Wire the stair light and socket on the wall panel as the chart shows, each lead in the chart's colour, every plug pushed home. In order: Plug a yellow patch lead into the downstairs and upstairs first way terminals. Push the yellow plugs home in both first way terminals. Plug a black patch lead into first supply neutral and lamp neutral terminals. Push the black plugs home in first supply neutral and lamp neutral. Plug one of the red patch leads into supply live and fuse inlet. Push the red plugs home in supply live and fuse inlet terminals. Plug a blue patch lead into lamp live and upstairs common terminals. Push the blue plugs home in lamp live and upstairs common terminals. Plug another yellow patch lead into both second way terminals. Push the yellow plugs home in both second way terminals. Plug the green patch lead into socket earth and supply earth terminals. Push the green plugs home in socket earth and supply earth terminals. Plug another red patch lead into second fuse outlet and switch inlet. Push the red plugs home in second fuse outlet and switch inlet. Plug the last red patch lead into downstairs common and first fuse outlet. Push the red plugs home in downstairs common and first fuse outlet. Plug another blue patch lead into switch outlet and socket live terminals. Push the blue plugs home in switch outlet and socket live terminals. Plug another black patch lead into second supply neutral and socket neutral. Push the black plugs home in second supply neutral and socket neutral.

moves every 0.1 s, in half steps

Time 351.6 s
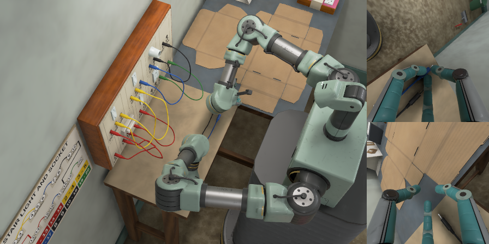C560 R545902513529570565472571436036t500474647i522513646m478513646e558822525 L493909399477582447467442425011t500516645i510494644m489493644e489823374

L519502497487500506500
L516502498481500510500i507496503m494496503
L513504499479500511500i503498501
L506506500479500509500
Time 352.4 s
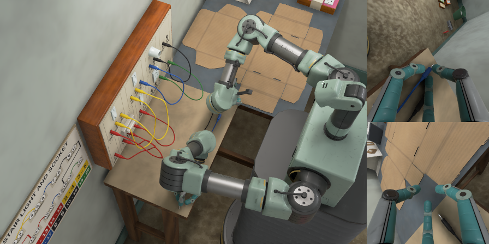C560 R545902513529570565472571436036t500474647i522513646m478513646e558822525 L496910399471570434473428436018t500518647i515494645m484494646e492823388

Lm499495502
Li503495503m500494502
Lt500495500i491503500m508502501
Li485507491m516506492
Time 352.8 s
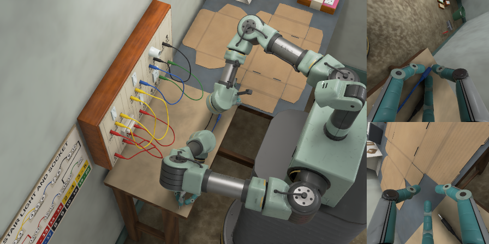C560 R545902513529570565472571436036t500474647i522513646m478513646e558822525 L496910399471569434472428437017t500517647i514494646m485494647e492823388

Li486506491
Lm512503492
Li491500496m510501495
R503496499 Li491499497
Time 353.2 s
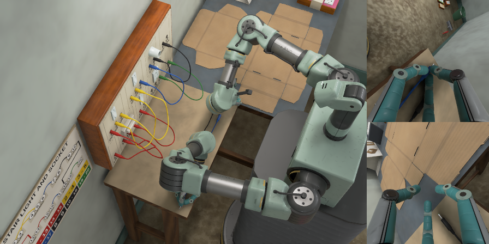C560 R545902513529570565472571436036t500474647i522513646m478513646e558822525 L496910399471569434472428437007t500514647i510498643m489497644e492824388

hold
hold
hold
hold
L503492499
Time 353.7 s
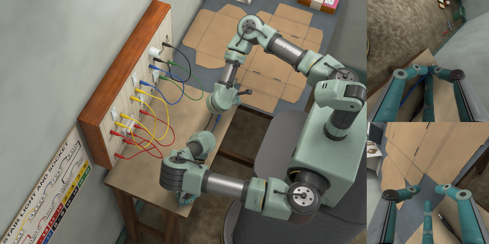C560 R545902513529570565472571436036t500474647i522513646m478513646e558822525 L496910399471569434472428437008t500514647i510497644m489497644e492824388

L502484501
L501474503501504503500
L500470504505510504500
R500498494 L495474507508518507500
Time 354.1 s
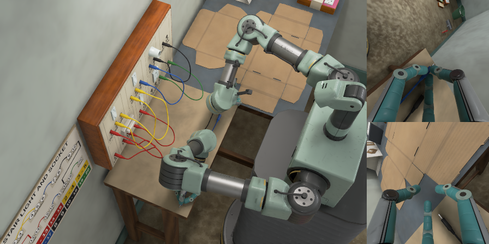C560 R545902513529570565472571436036t500474647i522513646m478513646e558822525 L496907399469570435471428437008t500514647i510497644m489497644e492820388

R498498488 L491480505511524511500
R492498477 L487486506514532514500e494498478
R487498467 L487490506516536515500e493504474
R482498454 L490492509516538515500e494508476
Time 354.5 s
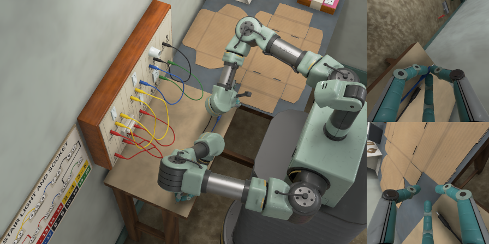C560 R544902510529570565472571436036t500474647i522513646m478513646e556822523 L493904401453571448465431437008t500514647i510497644m489497644e491819385

R478498446 L491488512516536515500e494506476
R477500444 L495488513516536515500
R478502442e464512449 L498486516516538515500
R478500442e468514451 L500484517516538515500
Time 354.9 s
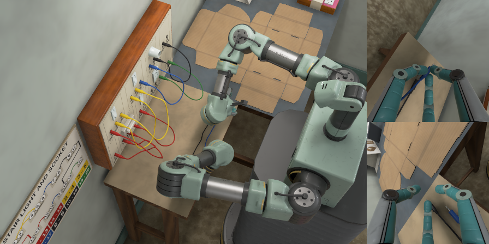C560 R540902500529570566472572436036t500474647i522513646m478513646e549822514 L491903404436570468457433439008t500514647i510497644m489497644e490819382

R478500442502500501500 L503482519515538517500
R477500444 L505480519516536515500
R478502446 L510482519514534514500e494520472
R482500454 L509482516511526511500e495530464
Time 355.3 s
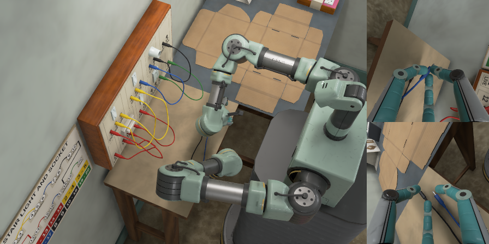C560 R535903490529569566472572437036t500474647i522513646m478513646e543823504 L491899409425566491449435444008t500514647i510497644m489497644e490820379

R484500464 L508488512510520508500
R492496477
R496498488 L503494503503506503500
R501498496
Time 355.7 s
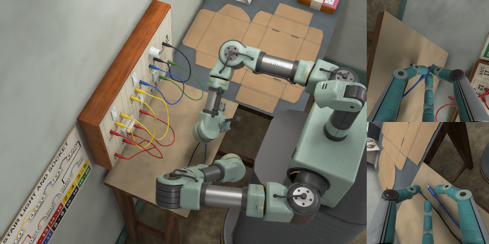C560 R533903485529569566472572437036t500474647i522513646m478513646e541823499 L491898410423563501446435446008t500514647i510497644m489497644e490824375

hold
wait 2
L504498500
R504498501
hold
